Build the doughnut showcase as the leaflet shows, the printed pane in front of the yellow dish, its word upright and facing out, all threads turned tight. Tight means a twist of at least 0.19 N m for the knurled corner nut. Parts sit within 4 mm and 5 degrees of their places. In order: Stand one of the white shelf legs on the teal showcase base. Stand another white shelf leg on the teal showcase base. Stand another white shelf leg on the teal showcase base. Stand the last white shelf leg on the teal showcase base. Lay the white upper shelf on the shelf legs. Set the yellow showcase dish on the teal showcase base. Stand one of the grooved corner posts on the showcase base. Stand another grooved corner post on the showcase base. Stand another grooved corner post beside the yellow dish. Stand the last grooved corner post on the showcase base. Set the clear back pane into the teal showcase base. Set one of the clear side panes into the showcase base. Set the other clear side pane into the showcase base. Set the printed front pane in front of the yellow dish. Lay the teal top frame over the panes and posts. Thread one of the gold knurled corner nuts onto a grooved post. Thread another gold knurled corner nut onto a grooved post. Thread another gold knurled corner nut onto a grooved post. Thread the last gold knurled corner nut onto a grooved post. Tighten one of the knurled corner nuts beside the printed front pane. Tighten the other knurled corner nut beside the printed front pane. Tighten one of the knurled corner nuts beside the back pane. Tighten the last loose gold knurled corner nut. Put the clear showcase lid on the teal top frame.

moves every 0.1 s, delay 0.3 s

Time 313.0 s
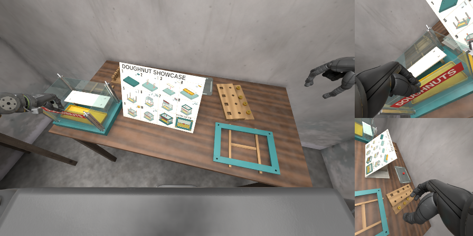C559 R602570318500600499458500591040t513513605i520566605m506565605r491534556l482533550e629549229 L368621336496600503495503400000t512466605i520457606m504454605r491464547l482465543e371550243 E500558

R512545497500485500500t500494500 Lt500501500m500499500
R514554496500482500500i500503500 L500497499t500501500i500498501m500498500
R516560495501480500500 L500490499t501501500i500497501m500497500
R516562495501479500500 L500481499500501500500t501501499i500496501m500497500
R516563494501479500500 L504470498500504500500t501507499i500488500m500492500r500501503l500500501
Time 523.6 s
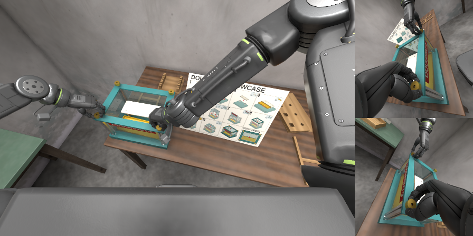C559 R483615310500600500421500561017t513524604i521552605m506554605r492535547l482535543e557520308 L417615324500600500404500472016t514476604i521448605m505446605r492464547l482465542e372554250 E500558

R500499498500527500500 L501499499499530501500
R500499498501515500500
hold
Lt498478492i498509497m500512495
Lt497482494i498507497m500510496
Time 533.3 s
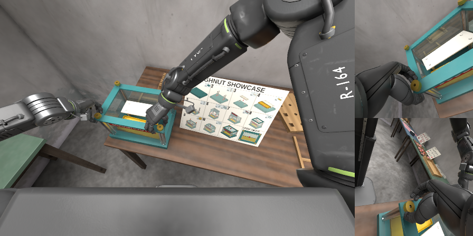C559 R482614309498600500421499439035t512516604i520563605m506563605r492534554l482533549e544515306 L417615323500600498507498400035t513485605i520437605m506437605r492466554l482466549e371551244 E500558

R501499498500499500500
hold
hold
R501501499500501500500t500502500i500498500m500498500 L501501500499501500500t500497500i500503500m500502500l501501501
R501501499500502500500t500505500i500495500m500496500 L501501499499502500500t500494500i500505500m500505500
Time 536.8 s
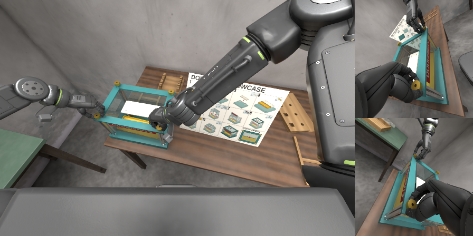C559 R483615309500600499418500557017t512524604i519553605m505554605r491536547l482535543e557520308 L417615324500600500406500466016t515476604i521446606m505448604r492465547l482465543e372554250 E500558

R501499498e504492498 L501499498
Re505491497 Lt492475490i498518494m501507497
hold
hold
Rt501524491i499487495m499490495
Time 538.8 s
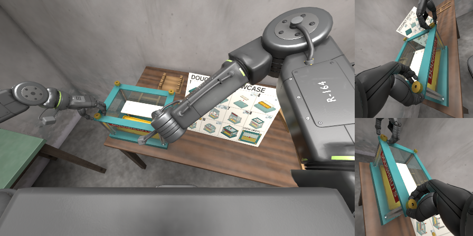C559 R483615309500600500462500592017t511524604i521553605m505555605r491536547l482535543e555536313 L417614324500600500416500446035t513485604i520437606m505437605r491466551l482466546e372551246 E500558

Ll500500501
L501499498l500500501
hold
Ll501501501
R501498498
Rt505518495i498490497 L501499499
hold
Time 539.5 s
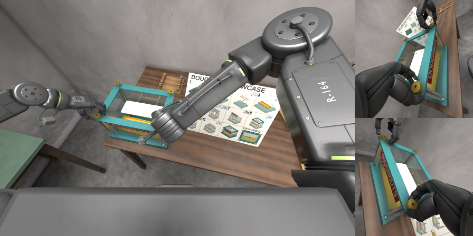C559 R483615309500600500462500592017t511524604i521553605m505555605r491536547l482535543e555536313 L417614324500600500416500446035t513484604i520437606m505437606r492466555l482466549e371551246 E500558

Rt504516495i498491497m499492497
R501498499500499500500t501507498i499496499m500496499
R502498499501497500500t499500500i500500499m500501500
R502498499501483500500t499499500i500501500
R502498499501465500500t499499500i500502500m500502500e533500498
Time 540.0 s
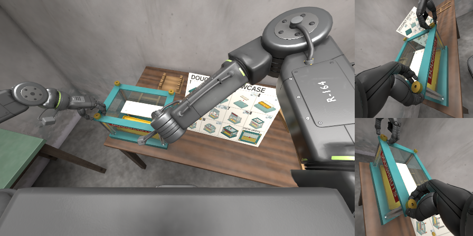C559 R483615309500600500462500592018t512524604i520553605m505555605r491536547l482535543e555536313 L417614323500600500416500446035t513484604i520437606m505437606r492466555l482467550e371551245 E500558

R502499499500449500500t500498500i500502500m500502500
R502499499500441501500t500497500i500504500m500504500e534483492
R502499499500438501500t500494500i500507500m500506500r500500503l500500502
R500499499500437501500t501495500i499507500r500499503l500499502e480442485
R499498499500437501500i499504500r500498506l501498505
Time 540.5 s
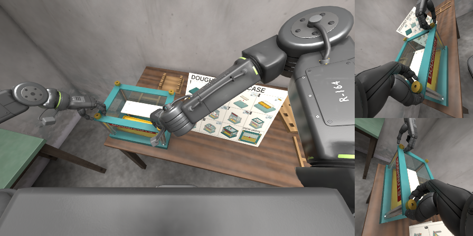C559 R483615309501600500430501571024t512521605i521556605m505558605r491536547l482535543e562536312 L417615323500600501416500446035t513484604i520437606m505437606r492466555l482467550e371551246 E500558

R499496501500438502500t501499500r500500503l500499503e426434475
R501495502500439502500r500500503e433460480
R503497500500438500500l500500501e454490492
R506499498500437498500r500500502l500500501e474513504
R506501499500438498500l501500501e488528512
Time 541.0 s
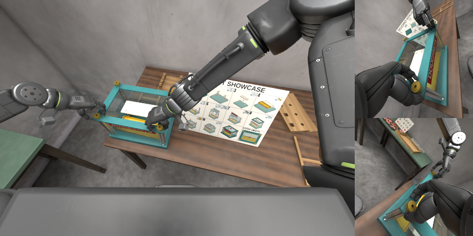C559 R482614309499600501400499491035t513516605i520563606m505563605r491534552l482533547e554515306 L417614323500600501416500446035t513484604i520437606m505437606r492466555l482467550e371551246 E500558

R506501500500452498500l501500501e494528512
R504501501501471498500r500500501l501500501e497519508
Rl500500501
Rr500499501l500500501
hold
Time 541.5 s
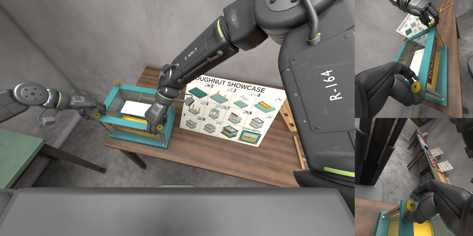C559 R483614309499600500438499422035t513515605i520563606m505563605r491535554l482533549e542517306 L417614323500600500416500446035t513484604i520437606m505437606r492466555l482467550e371551245 E500558

hold
R501501499500501500500t500504500i500496500m500496500
R500501499t500506500i500494500m500495500e502506503
R500501499500502500500m500495500e505506503
R500500499500502500500t500505500i500494500m500495500e506506503
R501500499500503500500t500505500i500494500m500495500e506505503
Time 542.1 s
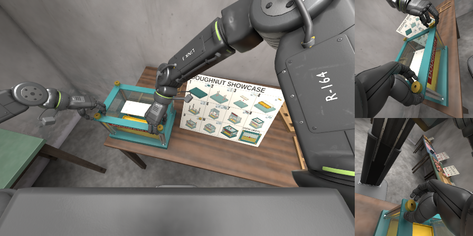C559 R483614309500600500443500418034t513516605i520562606m505562605r491534556l482533550e542519307 L417614323500600500416500446035t513484604i520437606m505437606r492466555l482467550e371551246 E500558

Rt500505500i500494500m500495500e506505503
R501500499500503501500t500500499i500499500m500495500
Rt500507498i500496499m500498499
R501500499500503500500t501518495i499491497m500494497r500500498l500500499
Rt502526491i498487495m499491495l501500498
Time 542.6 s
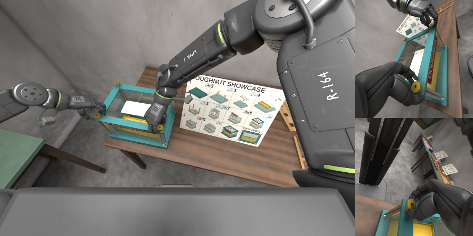C559 R483615309500600500440500420021t513522605i520555606m505555605r491534556l482533550e544521308 L417614323500600501416500446035t513484604i520437606m505437606r492466555l482467550e371551246 E500558

R501499499500502500500t502520494i498489497m500493497r500500497
R501499499500503500500t503520493i498488496m500492497l501500498
R501499499500510500500t503520493r500500498l500500498
R501499499500518500500t503521493r500500498
R501499499500524500500i497487496m499491497r500500498l500500498
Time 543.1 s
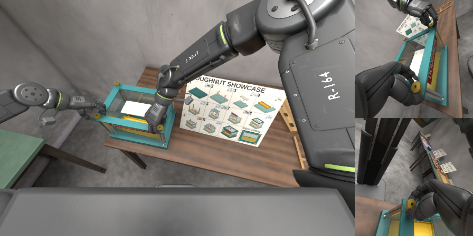C559 R483615309500600500438500422017t512524604i520554606m505553605r491534554l482533548e546521308 L417615323500600500416500446035t513484604i520437606m505437606r492466555l482467550e371551246 E500558

R501499498500527500500t504522492m499491496r500500498
R501499499500528500500t505519494i498488496m499492497r500500498l500501498
R501499499500529501500r500501498
R501499499500532501500r500501498
R501499498500535500500m500493497l500501499
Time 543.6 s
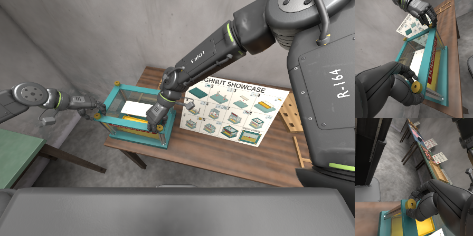C559 R483615309500600500423500436017t511524604i520554606m505553605r492533551l482533546e549519308 L417615323500600500416500446035t513484604i520437606m505437606r492466555l482467550e371551246 E500558

R501499499500538500500
R501499498500539500500t506521493i497488496r500501499l500501499
R501499499500540500500t506524491i497487495m500492496
R501499499500540500500t507526490i497486495m500490496r500501499
R500499499500540500500t507527489i497485494m500490495r500501499e503505502
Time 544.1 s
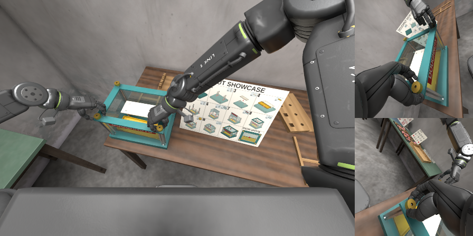C559 R483615309500600500402500481017t511523604i521553606m505552605r492534548l482535543e552515306 L417615323500600500416500446035t513484604i520437606m505437606r492466555l482467550e371551245 E500558

R500499498500540500500e509515507
R501499498500540500500t509528489e514527511
R501499498500540500500e515537514
R501499498500540500500e512545515
R501499498500540500500t512528489m499489495
